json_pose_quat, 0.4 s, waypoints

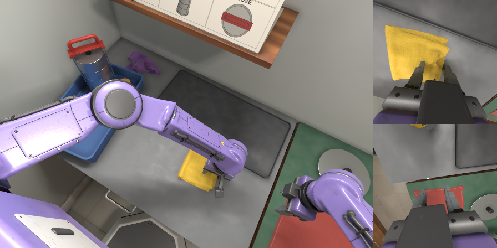R 455 -288 152, -1 8 -100, 100 9 0, 46. L 453 -80 22, -2 9 -100, 17 -98 -9, 50. Base. Camera 219 -79 798, 40 22 -89, 55 -84 4
{"right": {"position": [0.455, -0.288, 0.152], "rotation": [0.031, -0.673, -0.738, -0.029], "gripper": 0.046}, "left": {"position": [0.453, -0.080, 0.022], "rotation": [0.044, -0.996, -0.084, 0.006], "gripper": 0.050}, "base": [0.000, 0.000, 0.000]}

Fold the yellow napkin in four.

{"left": {"position": [0.453, -0.080, 0.015], "rotation": [0.043, -0.996, -0.084, 0.006]}}
